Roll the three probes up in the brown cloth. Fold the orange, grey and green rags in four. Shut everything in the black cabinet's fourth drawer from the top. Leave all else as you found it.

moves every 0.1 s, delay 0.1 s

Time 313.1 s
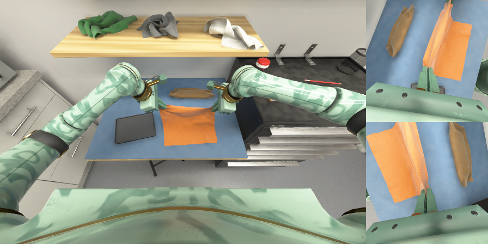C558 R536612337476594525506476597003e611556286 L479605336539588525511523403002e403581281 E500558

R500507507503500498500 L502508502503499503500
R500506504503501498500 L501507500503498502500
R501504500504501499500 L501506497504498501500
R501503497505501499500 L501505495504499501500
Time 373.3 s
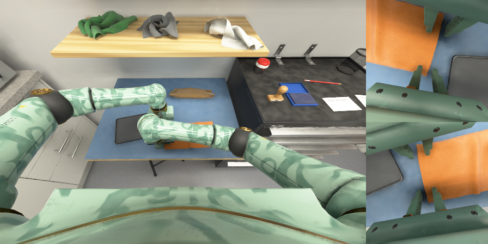C558 R479637305506598516600492506026e547588285 L477638329507600493400507494025e413561299 E500558

R500502499
R500502500
R500502500
hold
hold
R500501500
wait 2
R501501500 L501502499
R502501500 L502502499
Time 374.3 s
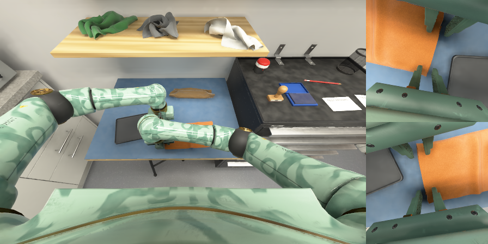C558 R479638305506598516600493506026e547588285 L477638329507600494400507494025e413561300 E500558

R503501500500500500496 L503502499499500499497
R504502500 L504501499
R505502501500500500493 L506501499500500499494
R505501501 L505502500
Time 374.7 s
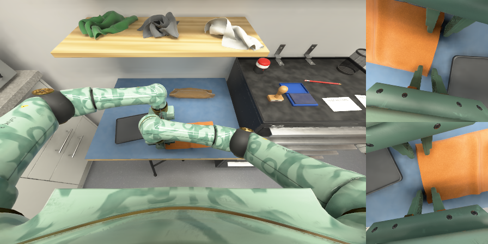C558 R480638305506598516600493507019e548588285 L478638329507599493400507494018e414561300 E500558

R504501500500500500497 L503501500500500499497
R503502500 L502501500
R502502500500501499497 L502502500500500500496
R503501500 L502502500
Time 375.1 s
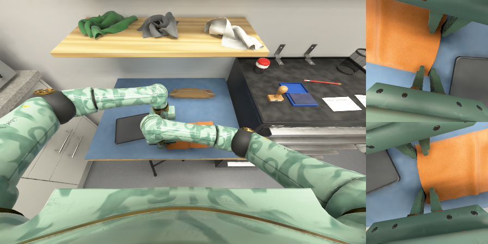C558 R481638305506598516600493506014e549588285 L479638329508599493400507494013e415561300 E500558

R503501500500500500500 L502501500
hold
hold
hold
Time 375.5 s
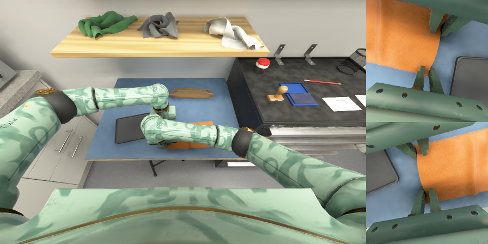C558 R482638305506598516600493506013e549588285 L480638329508599493400507494013e415561300 E500558

R501499501 L500499500
R501497501500500500503 L501497500500500500503
R501494501 L501495500500500500503
R500493500500500500505 L500493499500500500505
R500495500500500501500 L500494499500500501500
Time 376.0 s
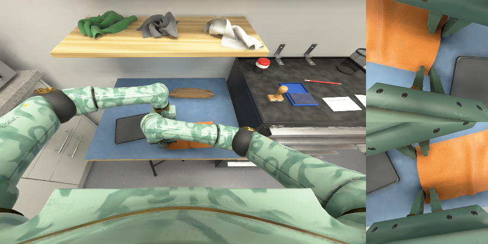C558 R482636306506598517600493506021e549588286 L480636329508599493400507494017e415561300 E500558

R501497500499500502511 L501497500500500503510
R505499500499500504500 L504499500500500505500
R506501499499500506500 L506500500500500506500
R504502499500500505500 L504502500
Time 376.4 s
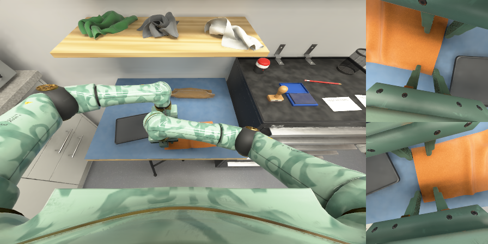C558 R483635306502599516600497506032e552588286 L481635329503600493400502494031e417559301 E500558

R501503500 L502503499499500502500
R499505500 L500505499
R500505500 L500504500
L500502500
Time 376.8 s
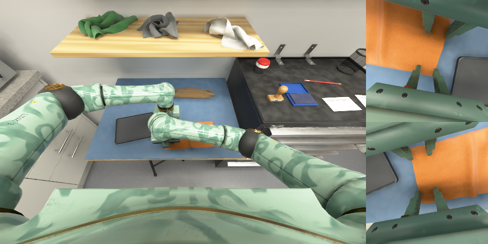C558 R484637306499599516600500506032e555589285 L482637329500600492400499494031e421560302 E500558

hold
R500500499 L500500499
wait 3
L500500499
L500501499
hold
hold
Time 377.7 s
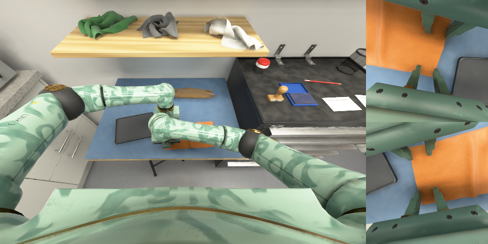C558 R484637306499599516600500506032e555590285 L482637329500600492400499494031e421560302 E500558

hold
hold
R500501499 L500501499
R500502499 L500502499
R500503500
hold
R500502499 L500502499500500500500
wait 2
R500501499
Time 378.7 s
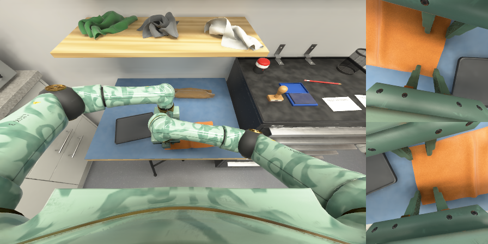C558 R484638306499599516600500506032e555590285 L482637329499600493400499494031e421560302 E500558

hold
hold
R500502499
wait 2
R501502500499500501497 L501503499500500500497
hold
R502501500500500500496 L502502499499500500496
R503502500500500500500 L503502500
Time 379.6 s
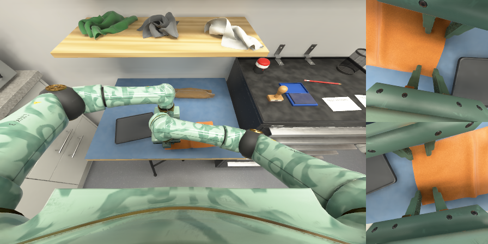C558 R484638306498599515600501506029e555590285 L482638329499600493400499494029e421560302 E500558

R503502500500500500496 L503502500500500499495
L504502499
R503502500500500500496 L503502499500500500495
R504502500 L503502500
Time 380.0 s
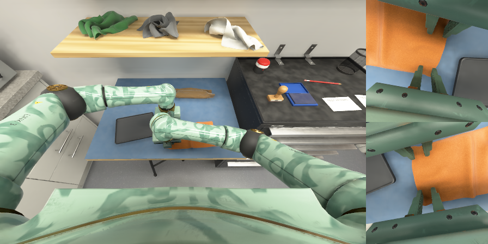C558 R485638306499599515600500506021e556590285 L483637329500600493400499494022e422560302 E500558

R503502500500500500495 L503502500499500499495
R503502500 L504502500
R503502500 L503502500500500500500
hold
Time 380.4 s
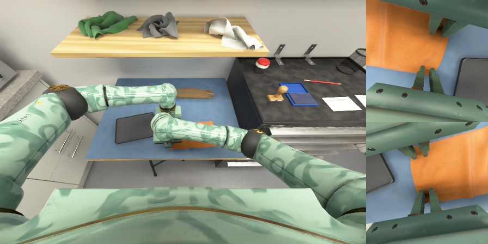C558 R486638306498599515600501507013e557590285 L484637329500600492400499494013e423560303 E500558

hold
hold
hold
R501502500500501501505 L502502499500500499493
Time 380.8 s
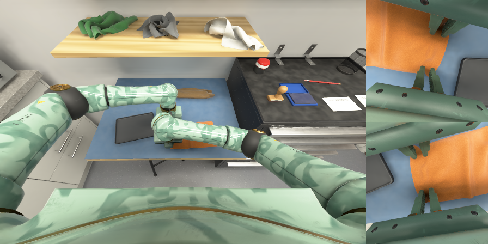C558 R486638306498599515600501507013e558590285 L484638329499600493400499494013e423560303 E500558

R500502500500501502500 L503502499500500499493
R498502500500500503508 L504502500500500500495
R497502500500500503500
R497502500500500502507
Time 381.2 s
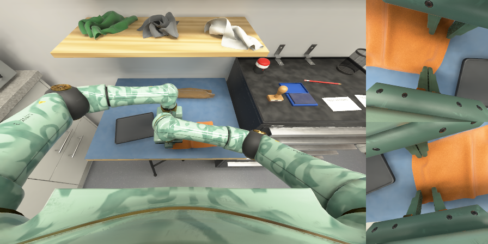C558 R485637306495599516600504506026e558590285 L485638329499600493400499494000e424560303 E500558

R496502500
R496502500500500500506
R495501500
R496502500500500499507
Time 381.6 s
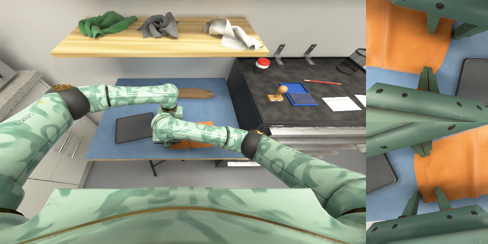C558 R484637306495599515600504506040e557590284 L485638329499600493400499494000e424560303 E500558

R495502500500500498500
R496502500500500497500
R497501500500500497500
R498501500500500497500
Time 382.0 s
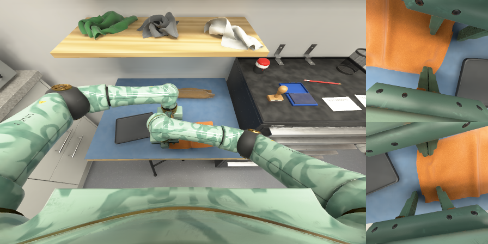C558 R482638306499599515600500506047e554590285 L485638329499600493400499494000e424560303 E500558

R499502500500500498500
R500501500501500499500
hold
hold
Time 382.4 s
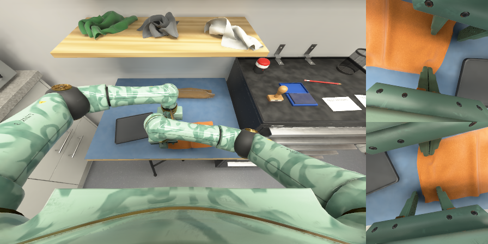C558 R482638306502599516600497506047e551589285 L485638329499600493400499494000e424560303 E500558

R500501500500501500494 L500501500499500499513
R501501500 L498501500499500500500
R502501500500500501494 L495501499500499502519
R503502500 L493501499500499503500
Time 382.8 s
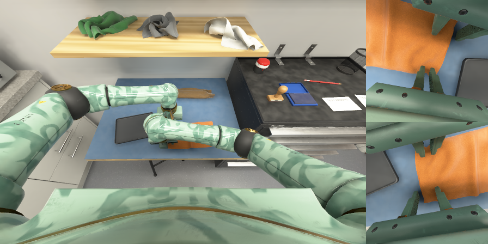C558 R482638306503599516600496506036e551589285 L484637329499600492400498494019e424560303 E500558

R503502500500500501496 L494501500500500503506
R504502500 L495502500
R503502500500500500496 L496502500500500501506
R503502500 L494502500
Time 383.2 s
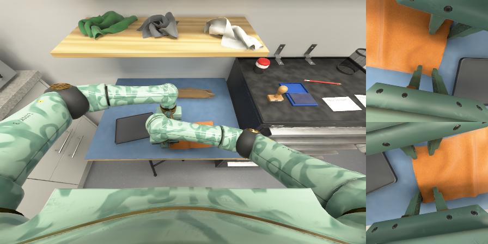C558 R483638306502599516600497506027e553589285 L483637329496600493400496494030e423560303 E500558

R503502500500500499496 L495502500500500500506
L495502500500500500500
R503501500500500499496 L496502500500500499504
R503502500 L495503500500500497500
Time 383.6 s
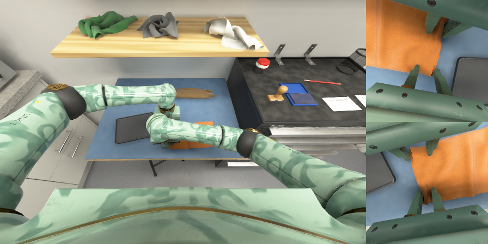C558 R484638306503599516600496506020e553589285 L481637329497600493400497494041e422560303 E500558

R503502501500500500496 L495503500500500496500
R503502501 L496502500500500497500
R503502501500501499497 L497502500500500498500
R504501501 L498502500
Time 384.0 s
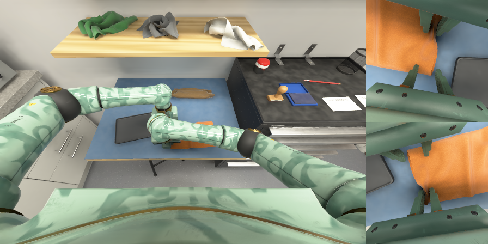C558 R485638306503599516600496506013e554589285 L480638328503600493400502494042e418561301 E500558

L498502500500500500503
L498502500500500500503
hold
hold
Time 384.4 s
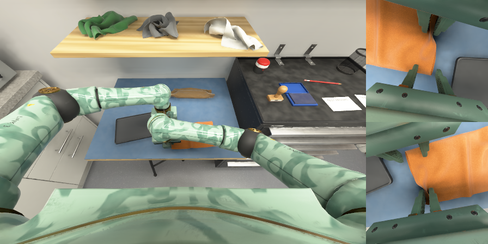C558 R486638306504599516600495505012e554589285 L480638328504600493400503494044e417561301 E500558

hold
hold
R502502500500500500494 L499502500500500500494
R503502500500500500494 L501502500
R504502501500500500494 L503502501500500500496
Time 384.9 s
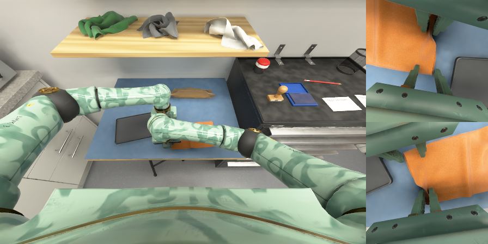C558 R486638306504599516600495505012e555589285 L480638328504600493400503494038e417561301 E500558

L504502501
L503502500500500499496
R501502500 L503502500
L502502500500500500496
